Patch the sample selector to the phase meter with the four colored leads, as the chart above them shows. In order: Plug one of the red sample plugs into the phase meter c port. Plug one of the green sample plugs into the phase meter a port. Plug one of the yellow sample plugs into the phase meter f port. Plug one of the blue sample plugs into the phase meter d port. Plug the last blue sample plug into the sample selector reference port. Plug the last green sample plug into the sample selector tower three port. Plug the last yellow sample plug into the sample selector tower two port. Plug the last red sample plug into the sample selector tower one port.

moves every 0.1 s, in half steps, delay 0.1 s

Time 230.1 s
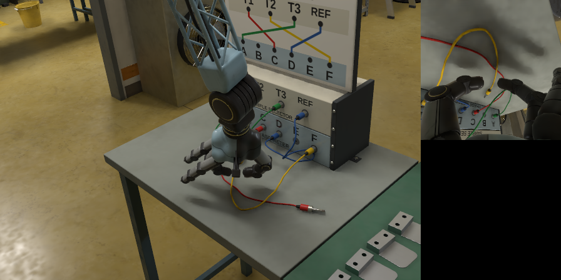C532 R496676491496594534401492512025t500475658i530625657m500523660r470624657e459503457

R496514546
R499510528
R499504514
hold
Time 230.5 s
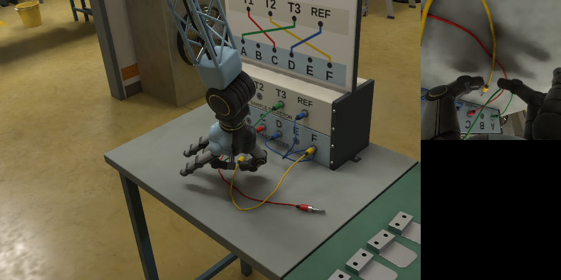C532 R496678500497594534401492512025t500475658i530625657m500523660r470624657e459505462

R500500500
hold
hold
R499502506500502500500
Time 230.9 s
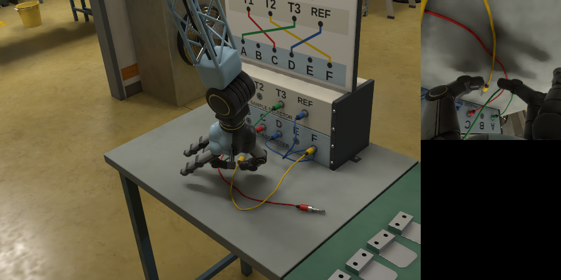C532 R496679500497594534401492512025t500475658i530625657m500523660r470624657e459505462

R499506512
R498510518500504500500
R500514518500504500500
R501518514500504500500
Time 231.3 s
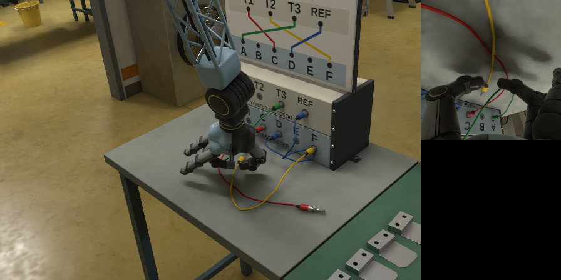C532 R496680503497594534401492514025t500475658i530625657m500523660r470624657e458508464

R499520510500504500500
R499518508
R500516504
R500512502
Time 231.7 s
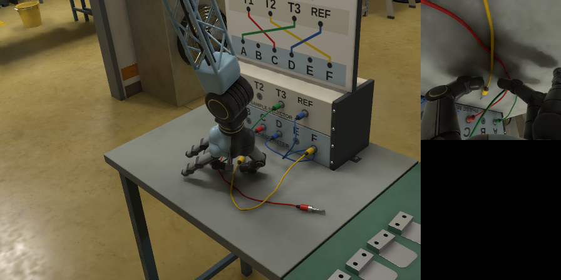C532 R496684505498594534402492516025t500475658i530625657m500523660r470624657e458512466

R500508500
hold
hold
Rt500499502
hold
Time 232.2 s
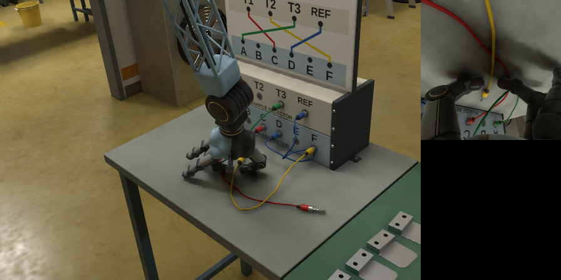C532 R496685505499594534402493516024t500476657i530625657m500523660r470624657e458512466

Rt500501501m500497500
Rt500503501m500495500
Rt500504501
Rm500495500
Rt500503501m500495500
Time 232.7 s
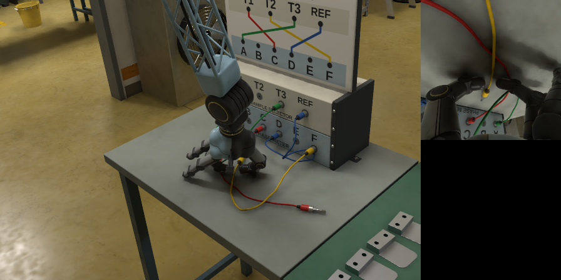C532 R496685505499594534402493516017t500479657i530625657m500518660r470624657e458512466

Rt500502501m500495500
Rt500503501m500495500
Rt500503501m500495500
Rt500503501m500495500
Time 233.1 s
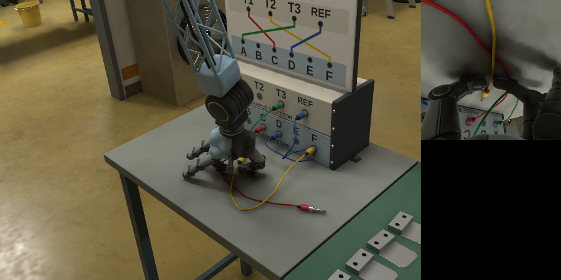C532 R496685505499594534402493516008t500481657i530625657m500513660r470624657e458512466

Rt500503501m500495500
Rt500504501m500495500
Rm500495500
R498502498t500504501m500495500
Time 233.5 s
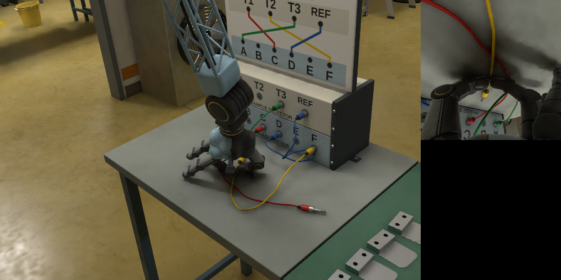C532 R496685505499594534402493516000t500485657i530625657m500507660r470624657e458512466

R499498494t500504501
R501494486t500505500
R506488478500496500500t500502498i500499501m500495497
R511486471502492500500t500504497i500496504m500491495r500496503
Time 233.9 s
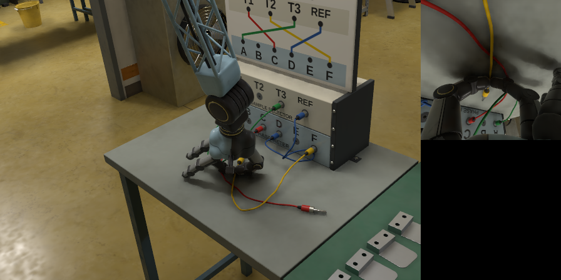C532 R496684503498594534402492516000t500487659i530625657m500507662r470624657e458511464

R518488462502488500500i500493506m500492495r500493506
R522494456500486500500t500503498i500493506m500493496r500493506e504502480
R524498458500486500500i500492506r500492506e504508480
R522502458500486500500t500504497i500492506m500492495r500492506
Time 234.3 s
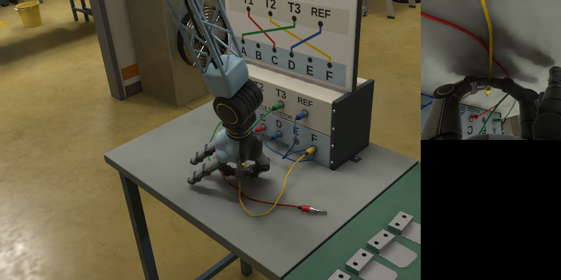C532 R500682495495594535401492507000t500487659i530618662m500506662r470618663e459511460

R522506460500488500500t500504498i500492506m500493496r500493505
R519506466500494500500i500492505m500492496r500493505
R513508473500498500500i500493504m500493496r500494504
R508506483t500503498i500496502r500497502
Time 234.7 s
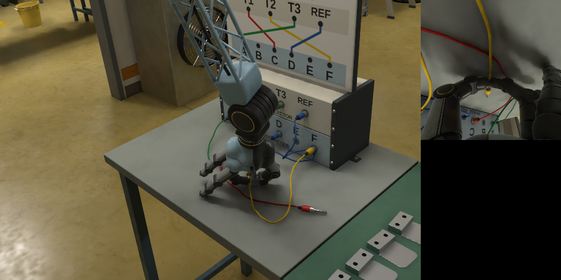C532 R504683487493594534400492500000t500487659i530609669m500506662r470609669e460514457

R507504489t500504498i500495503
Rt500504497i500494504m500492495r500499500
R502502496500498498500t500505497i500492505m500491495r500497501
Rm500490494r500495503
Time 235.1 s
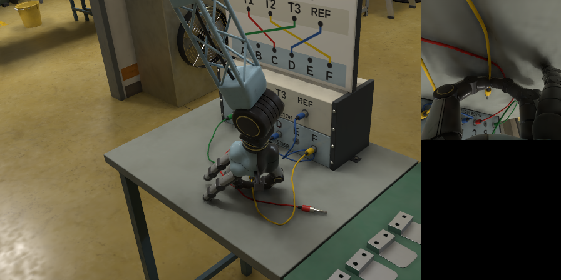C532 R505684485492594534400491500000t500487659i530609668m500506662r470606671e460515457

Rt500506497i500492505r500493504
Ri500492505m500489493r500492504
Rr500495502
Ri500492505r500496501
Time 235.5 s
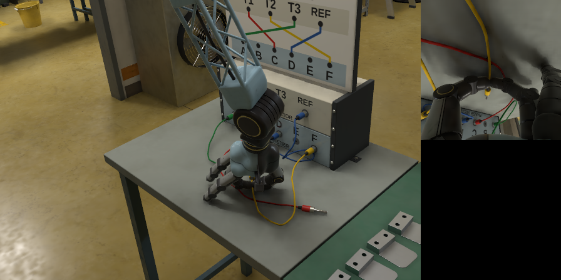C532 R505684485491594534400491500000t500487659i530608669m500506662r470599675e460515457

R500500500500500500500r500497501
hold
hold
hold
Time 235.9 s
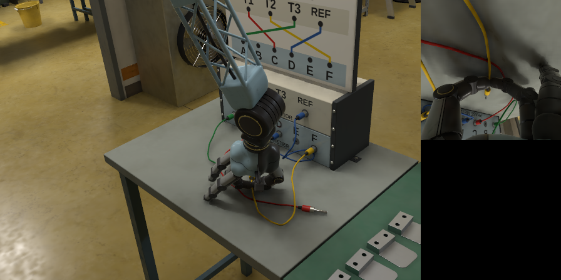C532 R505683485490593534401489501000t500487659i530606671m500506662r470595676e460515458

R500500500500500500500i500495503
hold
hold
hold
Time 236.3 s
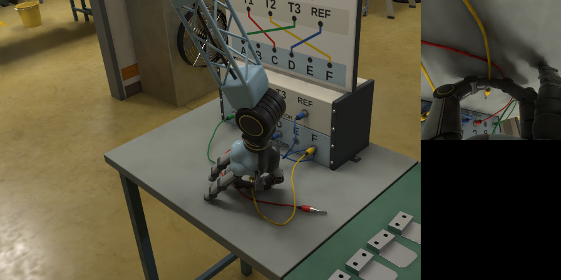C532 R505683485490593534401489501000t500487659i530605672m500506662r470595676e460515458

R500500500500500500500
R500500500
hold
hold
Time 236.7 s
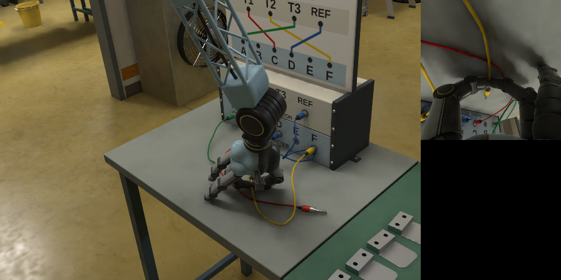C532 R505683485489593534401488501000t500487659i530604672m500506662r470595676e460516458

Ri500498501
R502502500500500496500t500504497i500500499m500493495r500503499
R502504502501498492500t500497498i500509494m500503497r500514493
R502504502t500491499i500510494m500513498r500522487
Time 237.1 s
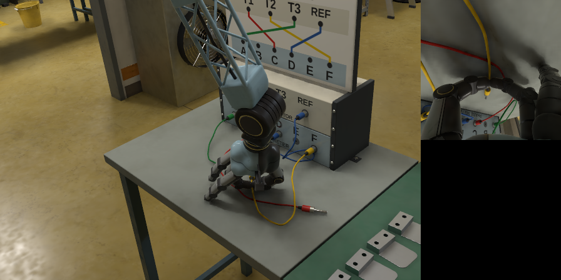C532 R505684485491594534400490500000t500486658i530607670m500507661r470599674e460515458

R500504500500498496500t500489500i500516488m500516499
R500502502i500513490r500516489
Ri500510491r500511491
Ri500505496
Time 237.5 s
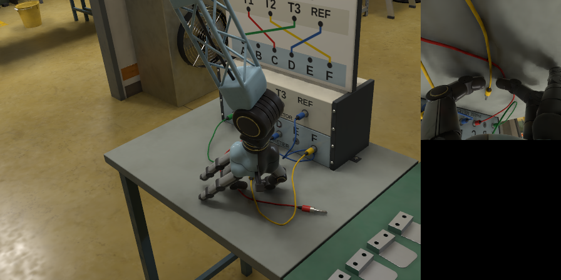C532 R505684485492594534400492499022t500476658i530624658m500522660r470621660e460515457

hold
Ri500503497
Ri500502498
hold
Ri500503497
Ri500503497
hold
R500498500
R500496500
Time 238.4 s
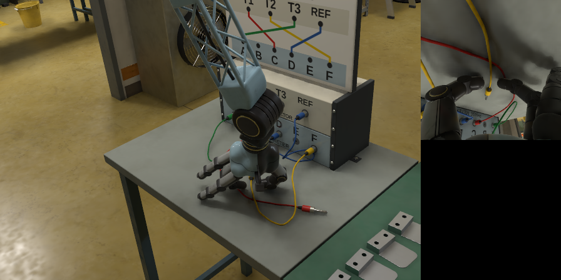C532 R505684485492594534400492499024t500475658i530622659m500523660r470624657e460515457

R500492500
R500488500
R500484502
R499478506
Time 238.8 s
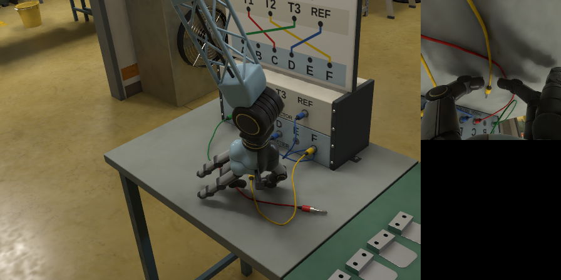C532 R506682485492594534400492499024t500475658i530622659m500523660r470624657e460512457

R501478514502502500500
R502482522502506500500
R502494522500508500500
R500504518500508500500
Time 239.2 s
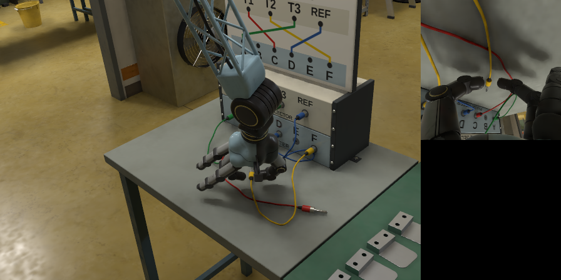C532 R506678489494593535400492502024t500475658i530622659m500523660r470624657e459509459

R499510510500506500500
hold
R502502500
hold
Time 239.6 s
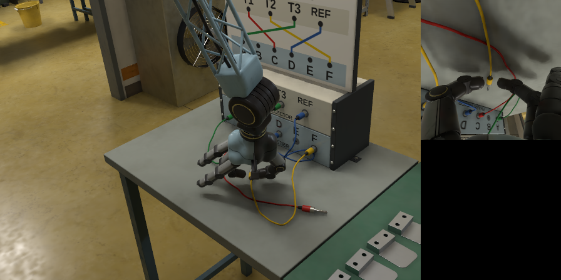C532 R506679490495594535400492506024t500475658i530622659m500523660r470624657e459510460

hold
R498500500502502500500
R498504504502504500500
R499510508500506500500
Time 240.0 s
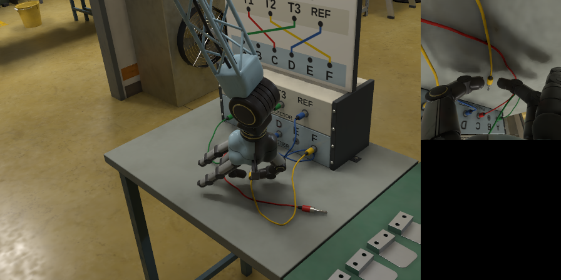C532 R506680490495593536401492506024t500475658i530622659m500523660r470624657e459511459

R499516510500508500500
R499520510500508500500
R500520504
R500518502500502500500
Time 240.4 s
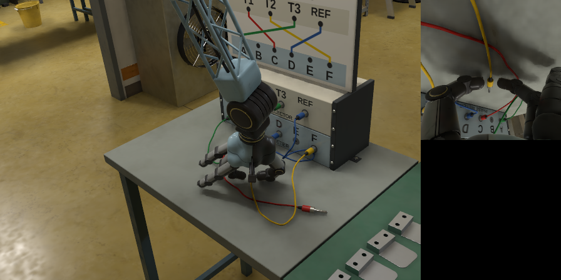C532 R506683492497593536401492512024t500475658i530622659m500523660r470624657e459514460

R500512502
R500506502
R498506500
hold
